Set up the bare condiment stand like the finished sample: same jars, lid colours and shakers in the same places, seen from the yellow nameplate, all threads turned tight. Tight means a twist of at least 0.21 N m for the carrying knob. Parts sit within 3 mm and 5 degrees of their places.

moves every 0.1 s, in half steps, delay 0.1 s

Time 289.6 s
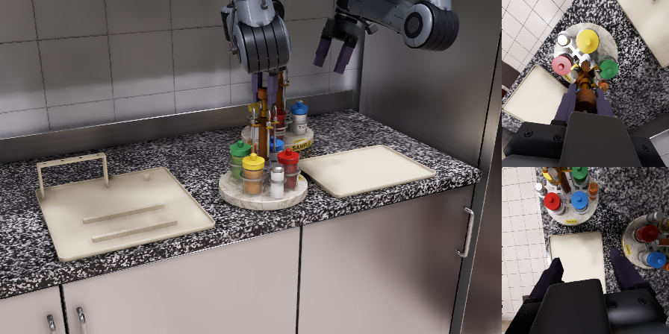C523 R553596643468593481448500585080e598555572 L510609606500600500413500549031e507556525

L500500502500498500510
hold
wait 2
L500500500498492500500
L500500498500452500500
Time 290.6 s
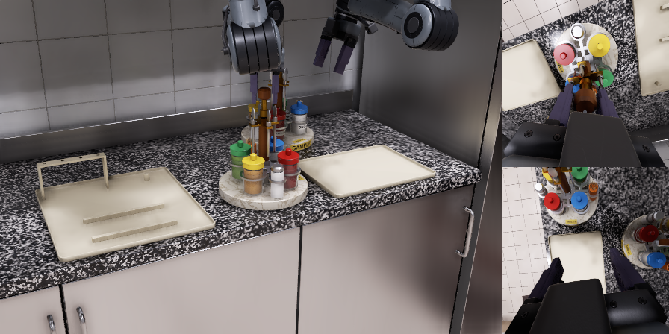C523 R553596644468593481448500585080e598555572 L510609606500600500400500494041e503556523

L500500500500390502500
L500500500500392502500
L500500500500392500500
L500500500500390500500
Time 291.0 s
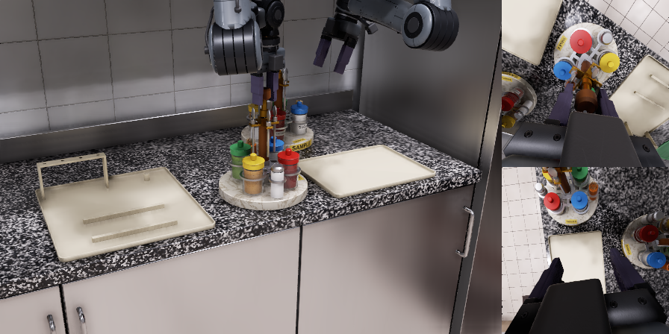C523 R553596643468593481448500585080e598555572 L510609606500600500438499421041e494557521

L500500500500390500500
L500500500500392500500
L500500500500392500500
L500500500500390502500
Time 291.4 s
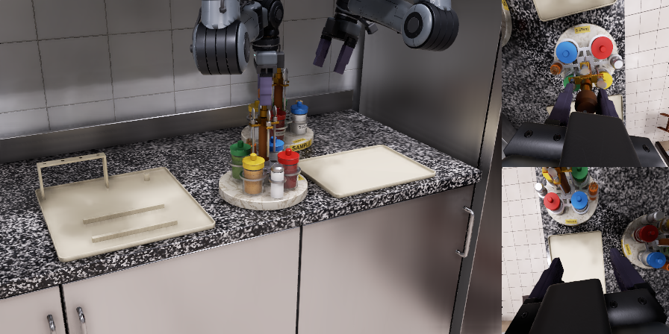C523 R553596643468593481448500585080e598555572 L510609606500600499518499402041e488556520

L500500500500392502500
L500500500500392500500
L502500500502390500500
L500500500500390500500
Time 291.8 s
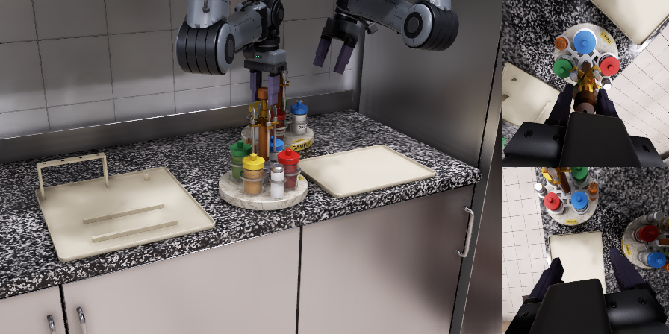C523 R553596643468593481448500585080e598555572 L510609606500600499586500449041e481556521

L498500500500392500500
L500500500500392500500
L500500500500392500500
L500500500500392500500
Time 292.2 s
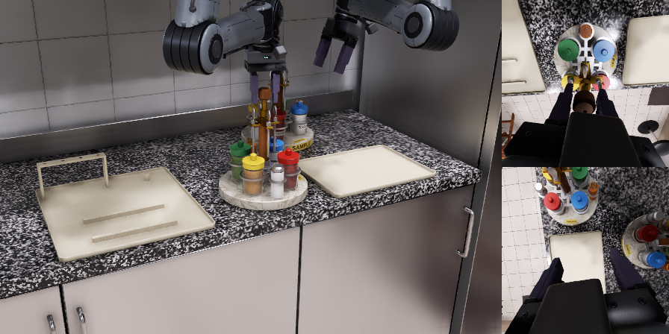C523 R553596643468593481448500585080e598555572 L510609606500600500595500530041e475556523

L500500500500392500500
L500500500500390500500
L500502500500390500500
L500500500500390502500
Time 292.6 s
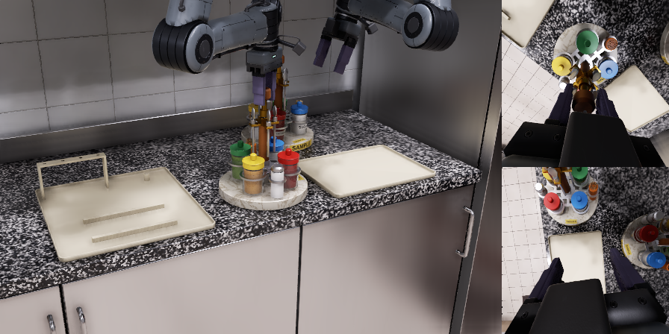C523 R553596643468593481448500585080e598555572 L510609606500600500541500591041e470556527

L500500500500392502500
L500500500500392500500
L502500500500398500484
L500500500500438500500
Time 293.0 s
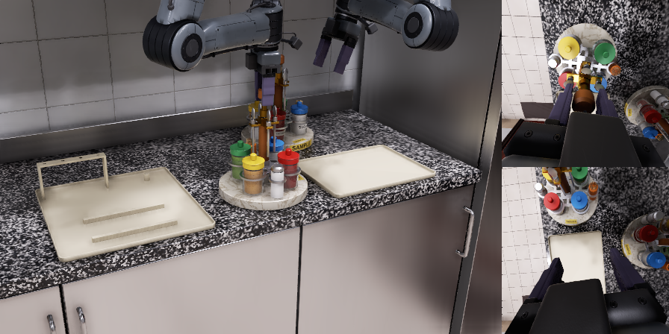C523 R553596643468593481448500585080e598555572 L510609606500600500459500591041e465556532

L498500500500480500500
hold
L498500502
hold
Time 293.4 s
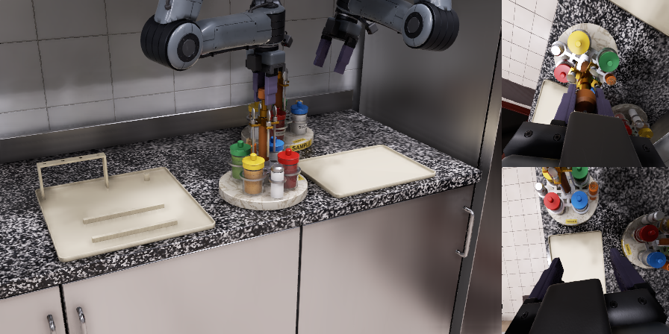C523 R553596643468593481448500585080e598555572 L511609606500600499435500576031e464556534

hold
L498500502500502500490
hold
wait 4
L498500502500544500500
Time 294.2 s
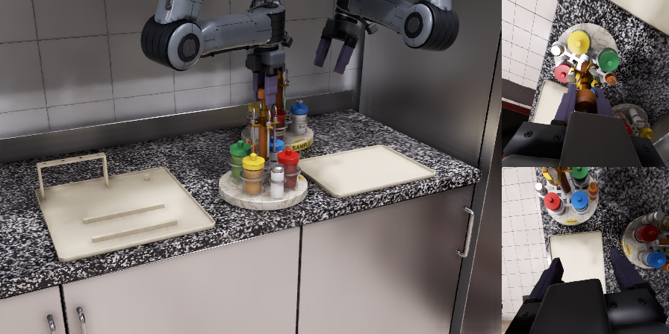C523 R553596643468593481448500585080e598555572 L511609606500600499435500576031e464556534

L498500502500588500500
L498500502500600500500
L498500502500602500500
L498500502500604498500
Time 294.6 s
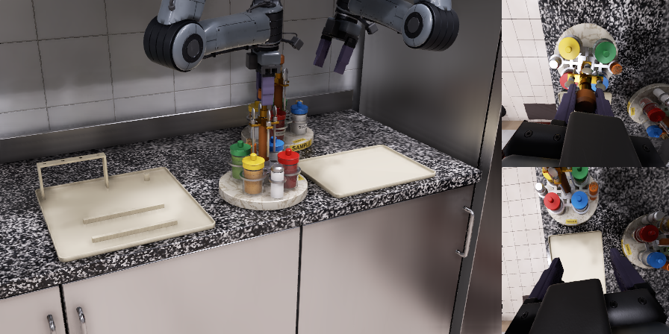C523 R553597643468593481448500585080e598555572 L511609606500600499481501598031e466556531

L499500504500604498500
L499500504500604500500
L499500504500602500500
L499500504500602498500
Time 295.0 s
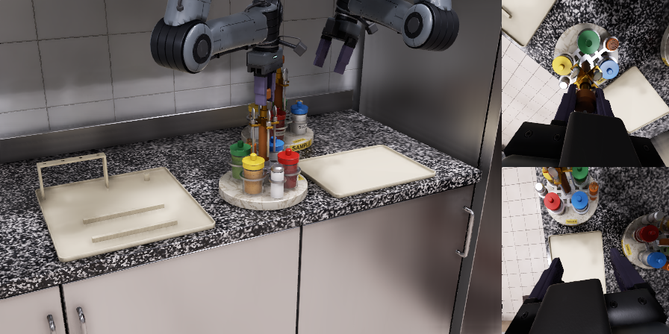C523 R553597643468593481448500585080e598555572 L510609606500600500557501582031e470556526

L499500504500604498500
L499500504500604500500
L501500506500604500500
L501500506500604500500
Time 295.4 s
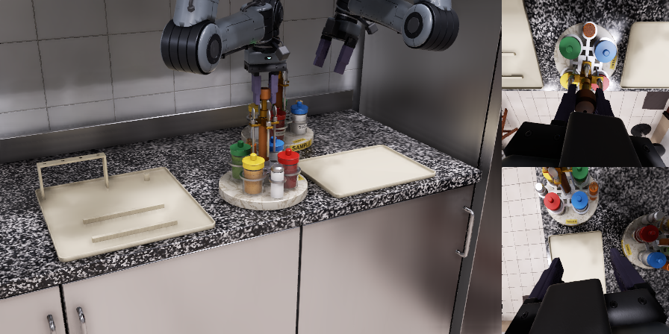C523 R553597643468593481448500585080e598555572 L510609605500600500598500518031e475556522

L501500506500604500500
L501500506500604500500
L501500506500604498500
L503500505500604498500
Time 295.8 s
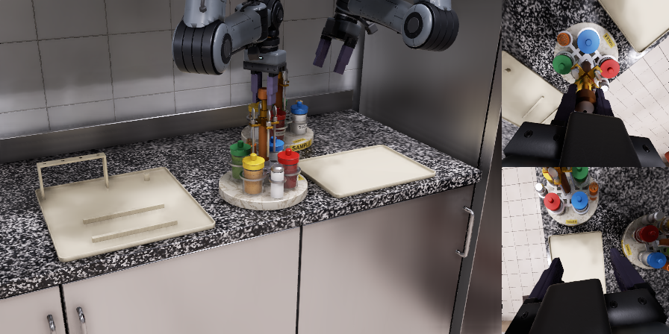C523 R553597643468593481448500585080e598555572 L510609605500600500582500443031e481556520

L503500505500604500500
L503500503500602500500
L503500503500604498500
L503500503500604498500
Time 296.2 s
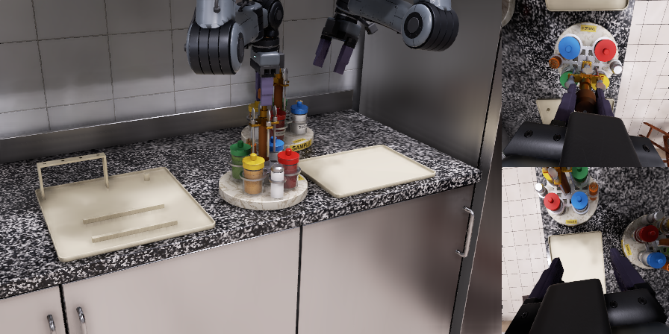C523 R553597643468593481448500585080e598555572 L510609606500600500517500401031e487556520

L503500503498602500500
L503500503498602500500
L502500502498604498500
L502500502498604498500
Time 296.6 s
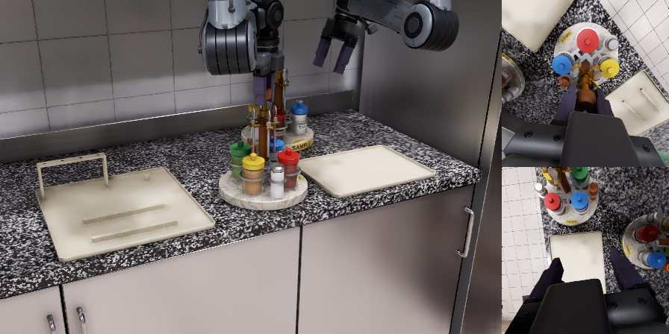C523 R553597643468593481448500585080e598555572 L510609606500600500443500418031e493556521

L502500502498604500500
L502500502500604500500
L502500502500604500500
L502500502498604500500
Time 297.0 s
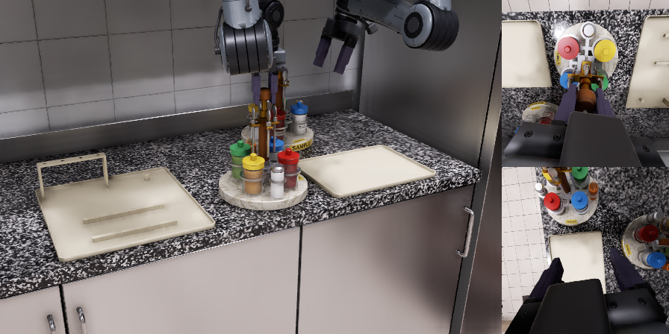C523 R553596643468593481448500585080e598555572 L510609606500600500401500483031e501556523

L500500502498596500500
L500500502500560500500
L500500502500520500500
hold
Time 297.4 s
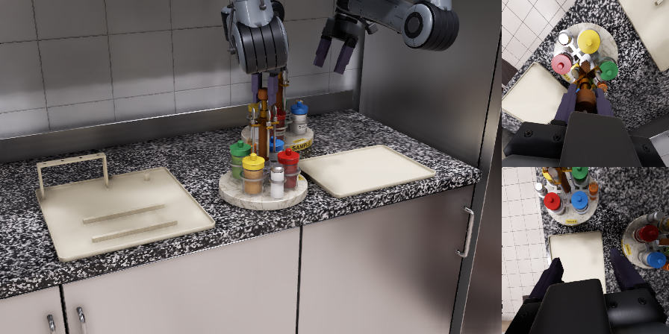C523 R553597643468593481448500585080e598555572 L510609606500600500411500546031e507556525

hold
L500500502500500500510
hold
hold
hold
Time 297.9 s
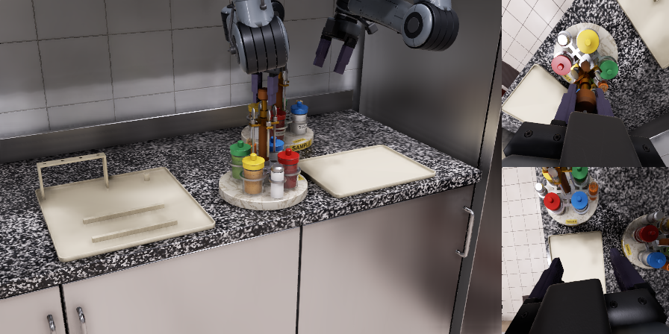C523 R553596643468593481448500585080e598555572 L510609606500600500412500548031e507556525

hold
hold
L500500498500474500500
L500500498500428500500e486502493
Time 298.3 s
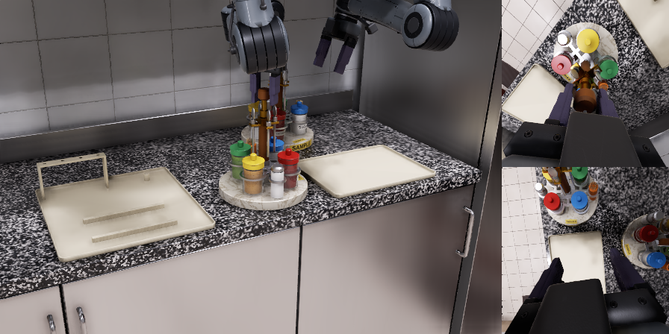C523 R553596643468593481448500585080e598555572 L510609606500600500411500545041e507556525

L500500500500396500500
L500500502500388500500
L500500500500386500500
L500500498500386500500
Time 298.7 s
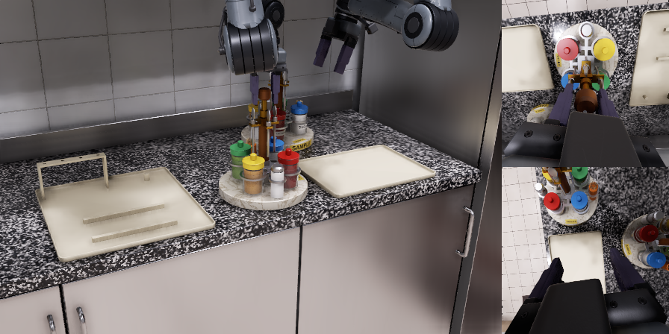C523 R553596643468593481448500585080e598555572 L510609606500600500405500469041e502556523

L500500500500386500500
L500500500500386500500
L500500500500388502500
L500500500500386502500
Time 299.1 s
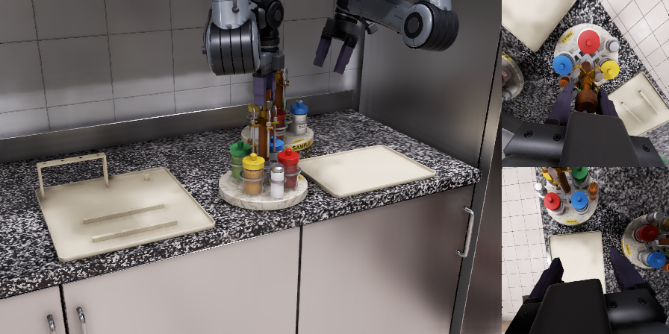C523 R553596643468593481448500585080e598555572 L510609606500600499463500407041e494557521

L500500500500386500500
L500500500500388500500
L500500500500386500500
L500500500500386500500
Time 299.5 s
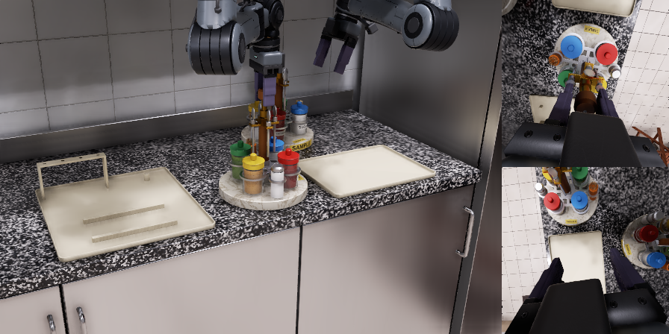C523 R553596643468593481448500585080e598555572 L510609606500600499548499412041e486557520

L500500500500388500500
L500500500500388502500
L500500500500386502500
L500500500500386500500
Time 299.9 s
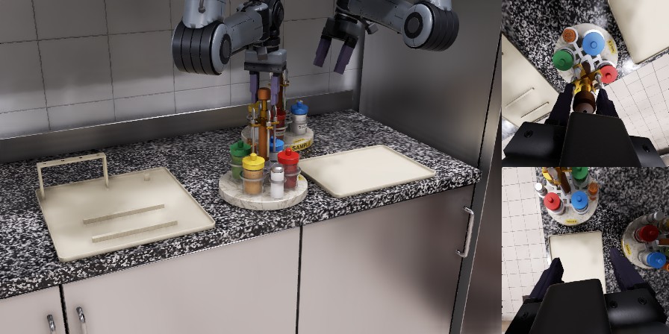C523 R553596643468593481448500585080e598555572 L510609606499600499598500481041e479557521

L500500500502388500500
L500500500500388500500
L498500500500386500500
L500500500500386500500
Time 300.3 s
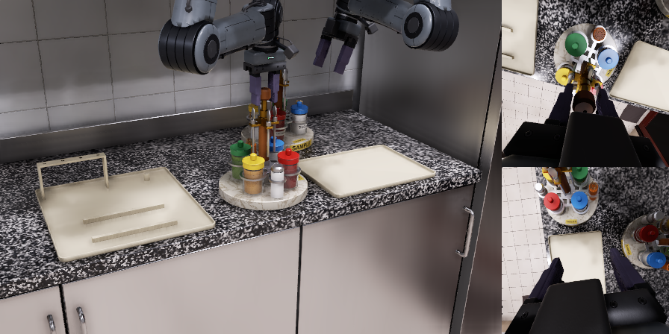C523 R553596643468593481448500585080e598555572 L510609606500600499577500564041e474557524

L500500500500388500500
L500500500500388500500
L500500500500386502500
L500500500500386502500
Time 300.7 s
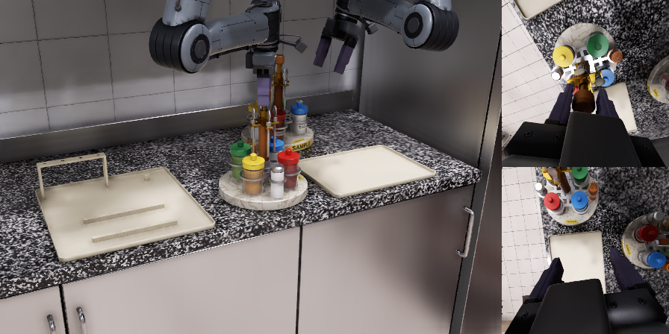C523 R553596643468593481448500585080e598555572 L510609606500600500489500599041e467557530

L500500500500412500484
L500500500500460500500
hold
L500500500500500500500
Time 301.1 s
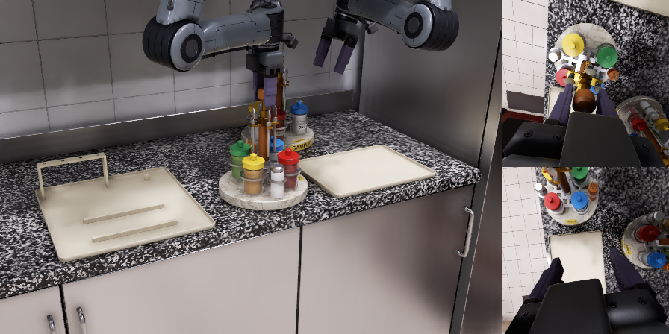C523 R553596643468593481448500585080e598555572 L510609606500600500451500587041e465557532

hold
hold
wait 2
L500500502500546500490
L500500502500592500500
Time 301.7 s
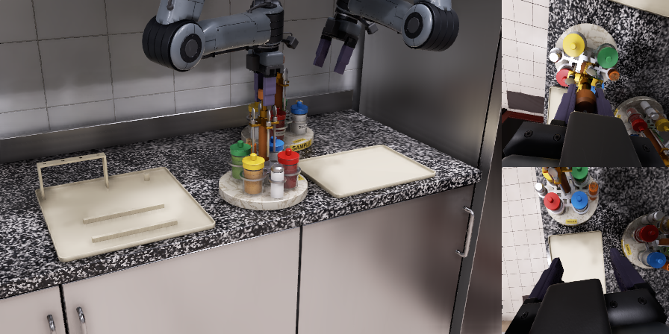C523 R553596643468593481448500585080e598555572 L510609606500600499451500587031e465556532

L500500502500606498500
L501500504500606498500
L499500504500606498500
L499500504500606500500
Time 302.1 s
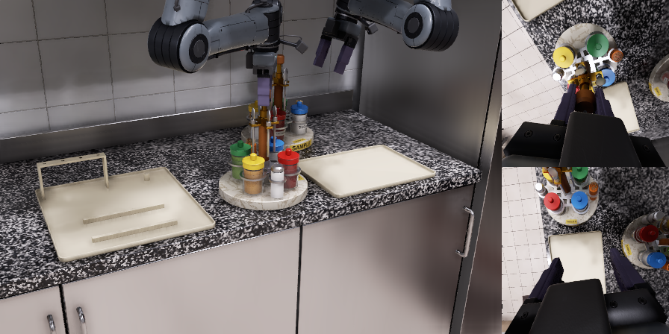C523 R553597643468593481448500585080e598555572 L510609606500600500524500597031e469556528

L499500504500606500500
L501500504500606500500
L501500504500606500500
L501500504500606500500
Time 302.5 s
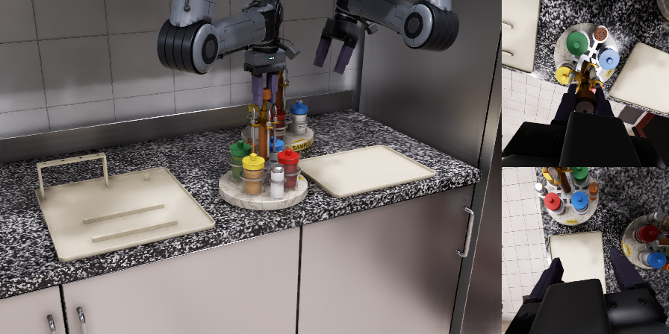C523 R553597643468593481448500585080e598555572 L510609606500600500587500549031e474556523

L501500504500606498500
L501500504500606500500
L501500504500606500500
L501500504500606498500
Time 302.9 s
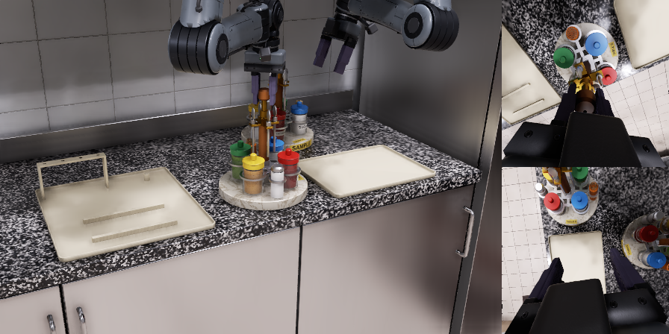C523 R553597643468593481448500585080e598555572 L510609606500600500596500470031e479556521

L501500504500608500500
L503500503498608500500
L503500503498606500500
L503500503500606498500
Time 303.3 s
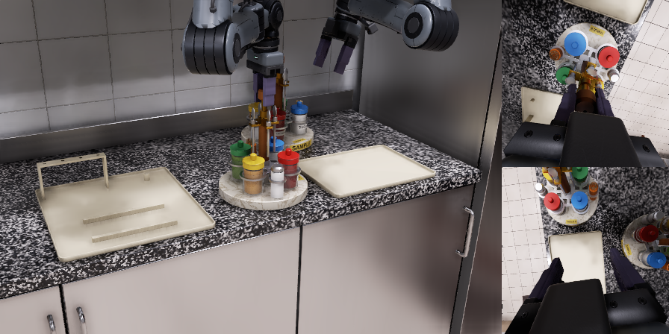C523 R553597643468593481448500585080e598555572 L510609606500600500543500410031e485556520

L503500503498606498500
L503500503498606500500
L503500503498606500500
L502500502498606500500
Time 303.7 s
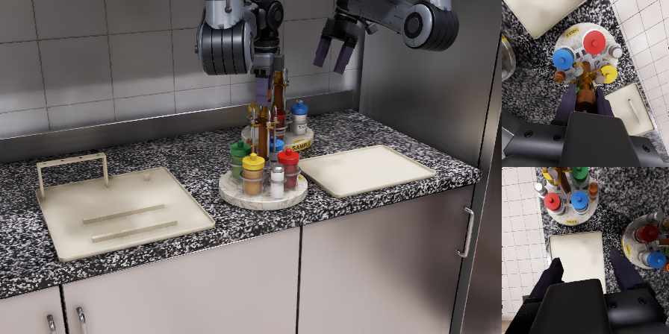C523 R553596643468593481448500585080e598555572 L510609606500600500464500407031e492557520

L502500502498606500500
L502500502498608500500
L502500502498608500500
L502500502498602500500
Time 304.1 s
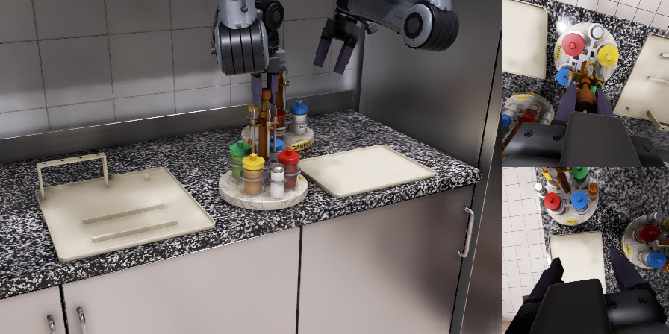C523 R553596643468593481448500585080e598555572 L510609606500600500407500462031e499556522

L502500502498576500500
L500500502498548500500
L500500502500538500500
L500500502500536500500
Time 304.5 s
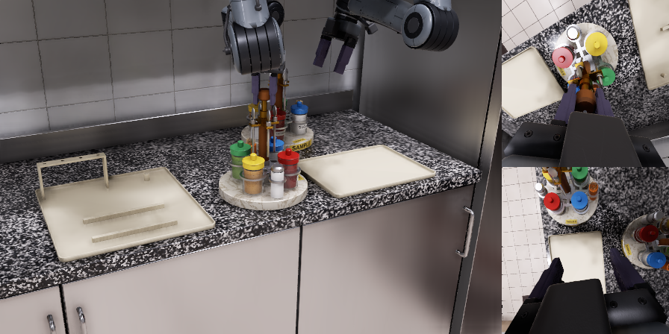C523 R553596643468593481448500585080e598555572 L510609606500600500402500520031e505556524

L500500502500534500500
L500500502500532500500
L500500502500520500500
hold
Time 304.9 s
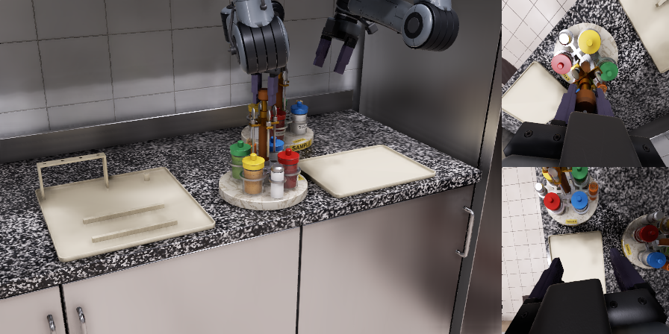C523 R553596643468593481448500585080e598555572 L510609606500600500411500545031e507556525

hold
L500500500
hold
hold
hold
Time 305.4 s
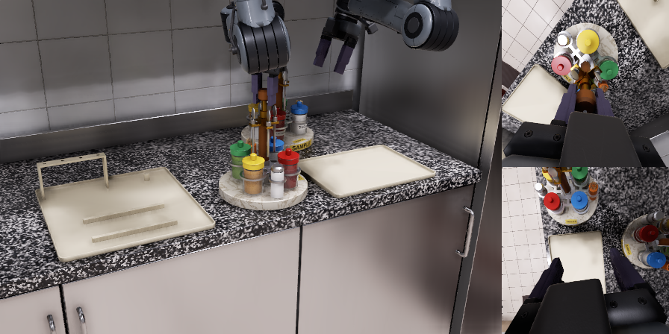C523 R553596643468593481448500585080e598555572 L510609606500600500412500547031e507556525

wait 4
L500500500500500500510
hold
hold
hold
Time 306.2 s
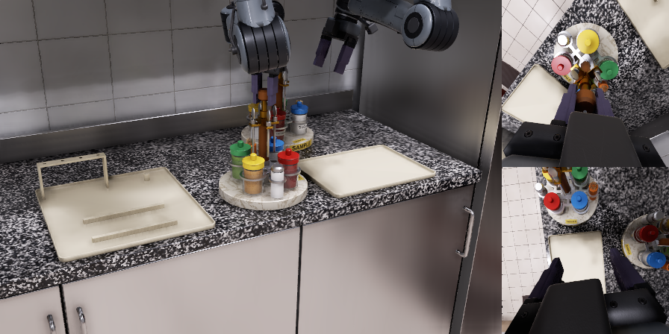C523 R553596643468593481448500585080e598555572 L510609606500600500412500548031e507556525

hold
hold
hold
L500500500500470500500
L500500502500422500500
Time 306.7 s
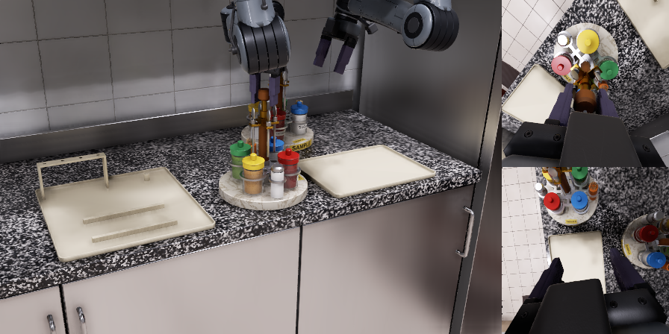C523 R553596643468593481448500585080e598555572 L510609606500600500412500548041e507556525

L500500502500394500500
L500500502500388500500
L500500500500386500500
L500500500500384502500
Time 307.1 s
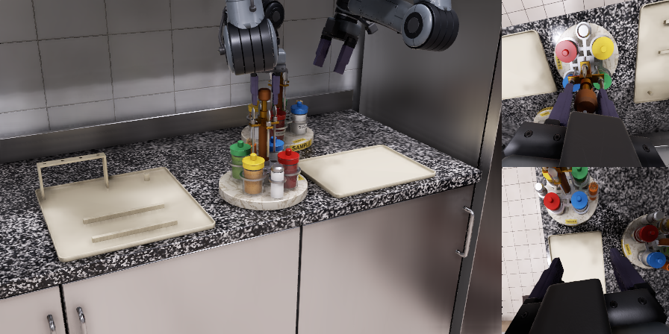C523 R553596643468593481448500585080e598555572 L511609606500600499402500478041e501556523

L500500500500386502500
L498500500500386500500
L500500500500386500500
L500500500500386500500
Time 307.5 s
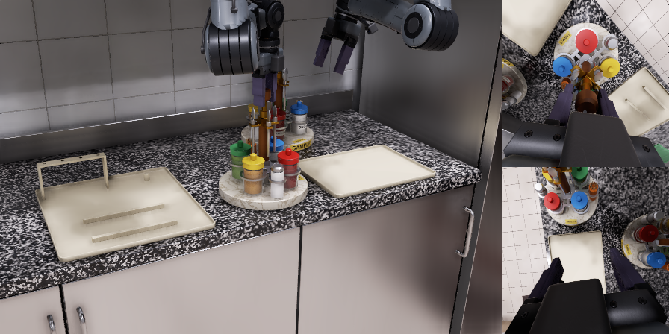C523 R553596643468593481448500585080e598555572 L510609606500600499456499410041e493557521

L500500500500386500500
L500500500500388500500
L500500500500388502500
L500500500500386502500
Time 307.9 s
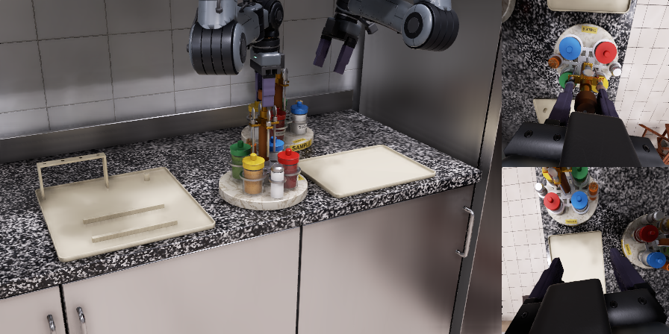C523 R553596643468593481448500585080e598555572 L510609606500600499541499409041e486557520

L500500500500384500500
L500500500500386500500
L500500500500386500500
L500500500500388500500
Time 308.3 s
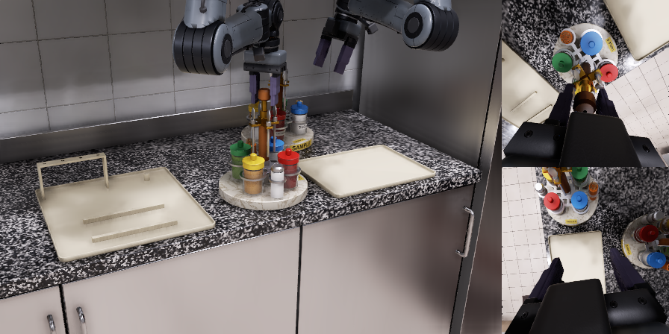C523 R553596643468593481448500585080e598555572 L510609606500600499597500474041e479557522

L500500500500388502500
L500500500500386502500
L500500500500386500500
L502500500500386500500
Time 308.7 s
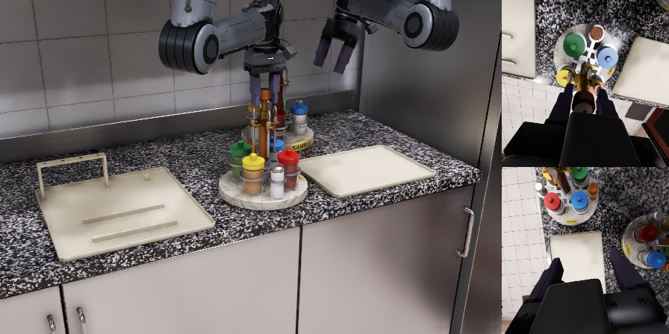C523 R553596644468593481448500585080e598555572 L510609606499600499581501558041e473557525

L500500500500386500500
L498500500502386500484
L500500500500416500500
L500500500500464500500
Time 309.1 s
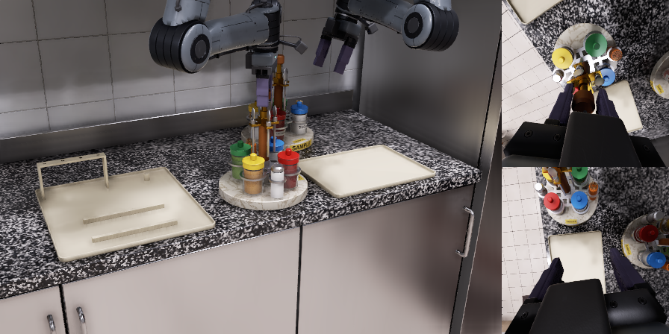C523 R553596643468593481448500585080e598555572 L510609606500600500507500600041e468557529

hold
hold
hold
hold
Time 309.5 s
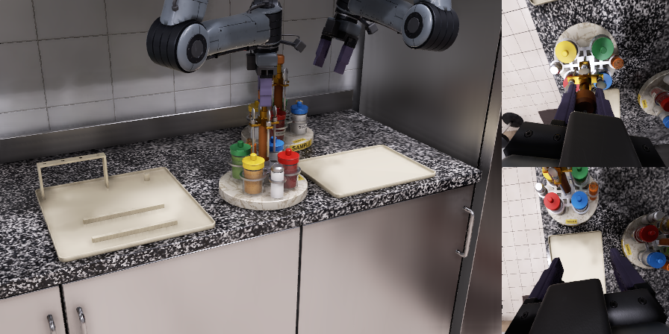C523 R553597643468593481448500585080e598555572 L510609606500600499491501600031e468557529

L499500504500502500490
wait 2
L499500504500546500500
L499500504500590500500
L499500504500604500500
L499500504500606500500
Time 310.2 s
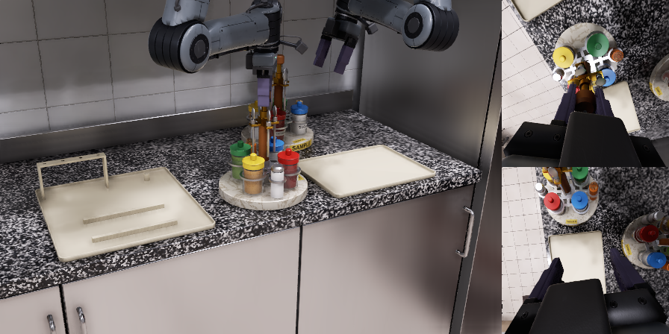C523 R553597643468593481448500585080e598555572 L510609606500600499524501597031e469557528

L499500504500606500500
L501500504500608500500
L501500504500608500500
L501500504500606498500
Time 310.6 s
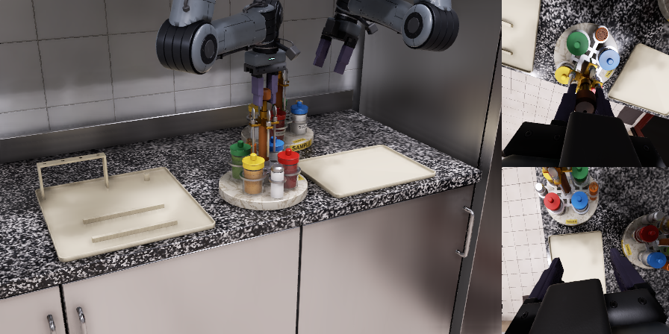C523 R553597643468593481448500585080e598555572 L510609606500600500586501550031e473556524

L501500504500606498500
L501500506500608500500
L501500506500608500500
L501500506500608498500
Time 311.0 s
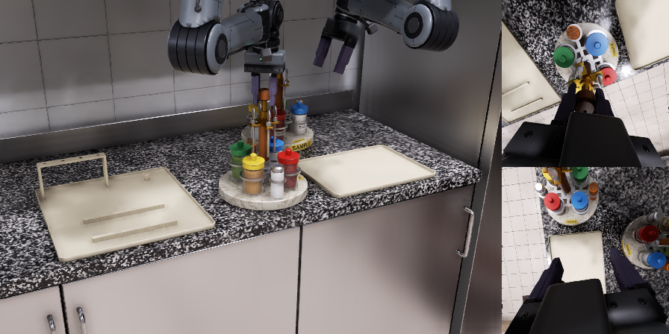C523 R553597643468593481448500585080e598555572 L510610605500600500596500473031e478556521

L501500506500608498500
L503500503500606498500
L503500503500606498500
L503500503500604498500
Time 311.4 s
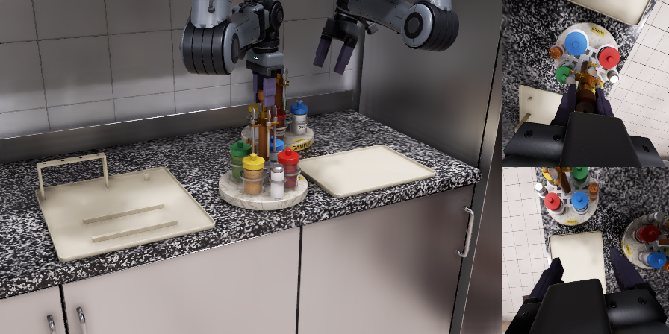C523 R553597643468593481448500585080e598555572 L510610606500600500547500412031e484556520

L503500503500586498500
L503500503500566498500
L503500503500556500500
L503500503498554500500
